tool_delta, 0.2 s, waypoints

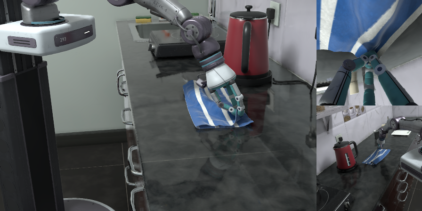R 191 395 960, 44 87 -23, 90 -41 14, 0, tips 0 -2 124, 4 2 128, -8 5 126. Camera 429, -1 36 93, 100 2 0

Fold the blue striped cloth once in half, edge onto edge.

R493498505497498498546t500524483i462478468m533481470
